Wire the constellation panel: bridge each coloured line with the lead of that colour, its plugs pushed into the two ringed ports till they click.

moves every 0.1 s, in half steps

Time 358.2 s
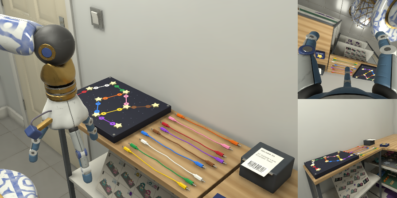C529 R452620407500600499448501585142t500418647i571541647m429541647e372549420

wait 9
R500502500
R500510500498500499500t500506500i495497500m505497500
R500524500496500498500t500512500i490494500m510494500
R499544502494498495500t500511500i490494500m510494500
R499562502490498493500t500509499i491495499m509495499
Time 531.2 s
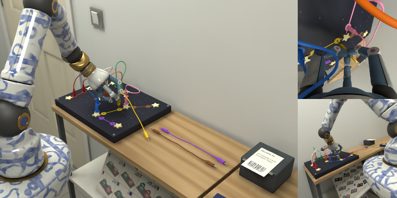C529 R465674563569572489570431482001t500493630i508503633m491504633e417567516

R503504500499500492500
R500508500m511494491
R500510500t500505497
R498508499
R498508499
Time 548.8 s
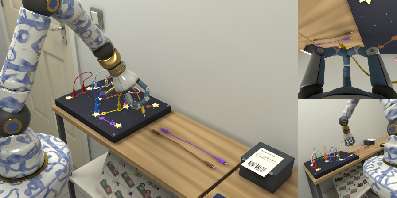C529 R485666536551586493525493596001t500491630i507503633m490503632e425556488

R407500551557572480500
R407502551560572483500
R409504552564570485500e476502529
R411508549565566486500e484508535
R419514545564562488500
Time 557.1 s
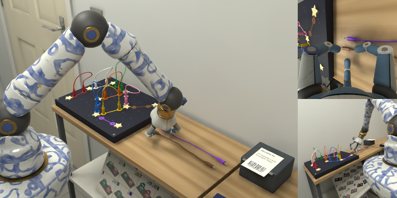C529 R503687527488582556518557420037t500475633i523513633m477513632e457575481

R496510512499510502500i496497500
R496514512499510502500i495497500m504498500
R497518510500508500500t500502500i495498500m504497500
R497520508t500502500i495498500m504497500
R499518504t500503500i495497500m504497500
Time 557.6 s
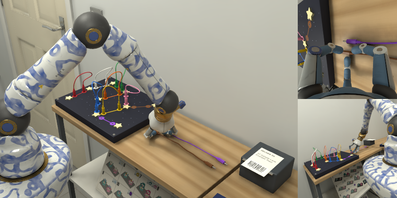C529 R502691530491582557512557419023t500480633i516510633m483510632e458576482

R500514503t500503500i496497500m504498500
R500508500t500504500i496497500m504498500
R500504500t500504500i495497500m504498500
R500504500t500504500i495498500m504498500
R500504500t500504500i495498500m504498500
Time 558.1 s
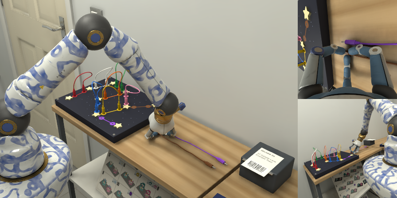C529 R502693530491582556512557419010t500486633i510505633m487506633e459578482

Rt500505500i495498500m505498500
Rt500505500i495498500m501501500
Rt500500499i498500499m502501499
R499496502t500502498i494498496m506498496
R499488502i494498495m507497495
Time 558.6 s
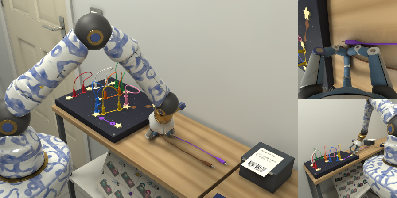C529 R502692530491582557512557419005t500489632i508504633m489506633e458577482

R500478500t500503498i494497495
R500472500t500503498i494497495m507497496
R500468500t500503499i493497495m507497496
R500468500t500503498i492497494m508497495
R500474500t500503499i491496494m508497495
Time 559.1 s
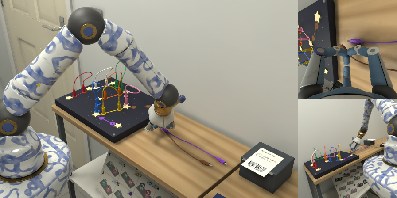C529 R502685530492582557512557419002t500492630i508503632m490504632e455573482

R500480500t500504498i490496493m509497494
R500488500m510496493
Rt500505498i489495492m511496493
Rt500505497i488494491m511495492
hold
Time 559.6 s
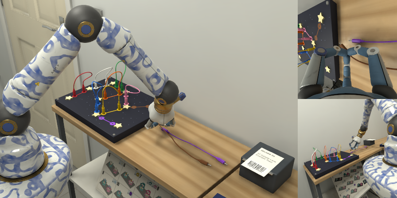C529 R502683530491582557512557419001t500492631i508503633m491504632e453572482

R500498500t500505497
R498490503494500498500
R495478506486500495500
R490462513474498491500
R487446518465496487500
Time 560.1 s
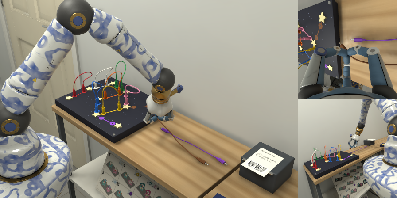C529 R501677532495589545515545412001t500492631i508503633m491504632e447568486

R483432522456496485500
R480422523452498484500
R481420526449498485500
R481422526449496485500
R480430530448496483500
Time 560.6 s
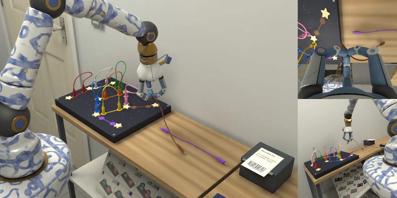C529 R497659536506599508521507402001t500492631i508503633m491504632e428561498

R474440535446496485500
R467456545448496486500
R462474554448498486500
R458500563451498489500
R457522568454498491500
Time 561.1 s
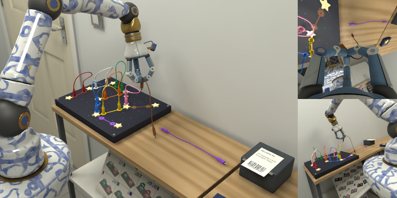C529 R488650550519590461521457412001t500492631i508503633m491504632e420569517

R463544567462498491500
R467560565468498493500
R473570557476498495500
R479572549484498498500
R485564534
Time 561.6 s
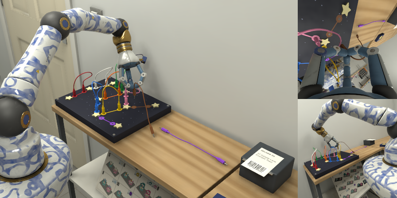C529 R480666565523578441520437425001t500492631i508503633m491504632e420592538

R490554520498500499500
R496536509
R498522503
R500510500
hold
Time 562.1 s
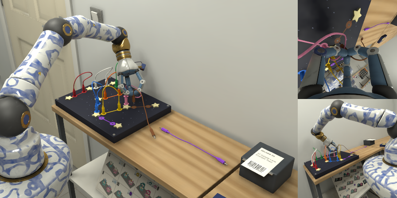C529 R479673567524577441520437425001t500492631i508503633m491504632e420598541

R500500500
hold
hold
R500502497
R499504494502500501500
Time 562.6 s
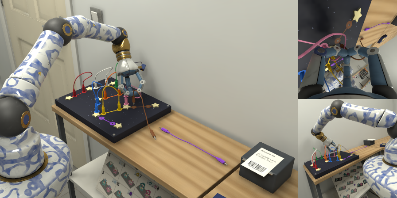C529 R479673566524577441520437425001t500492631i508503633m491504632e420598541

R499508494
R500510497
R500510500
R500510500
R500510500
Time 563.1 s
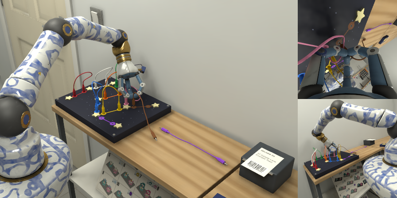C529 R479676566523578442520438425001t500492631i508503633m491504632e420598541

R500508500
hold
hold
hold
hold
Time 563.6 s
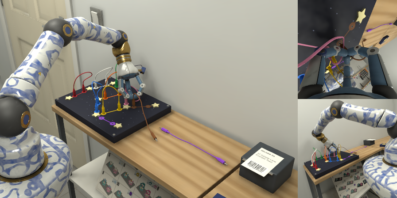C529 R479677566523578442520438424001t500492630i508503633m491504632e420598541

hold
hold
hold
hold
R500506500509500504500
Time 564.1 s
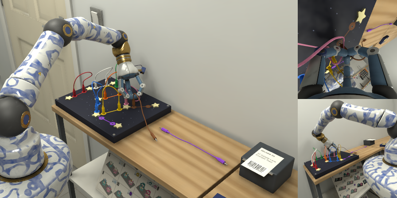C529 R479677566523578442520438424001t500492631i508503633m491504632e420598541

R500512500518500509500
R501512498523500509500
R501512498523500509500
R500518500515500506500
R500522500
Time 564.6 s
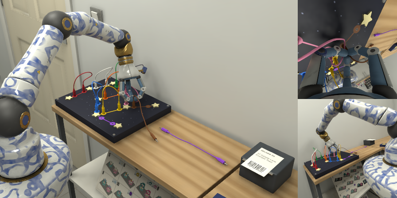C529 R479680566518588456524453415001t500493630i508504633m490504632e422591536

R500522500
R500522497
R500518497
R500512497e507500498
R500504497
